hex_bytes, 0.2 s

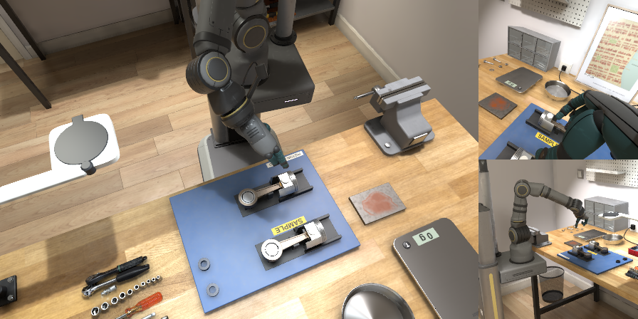R 66 544 338, 42 89 17, 37 0 -93, 33, tips 13 8 104, 13 70 105, 6 36 63. Base. Camera 766, -2 86 51, 100 3 0

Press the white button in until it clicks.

done
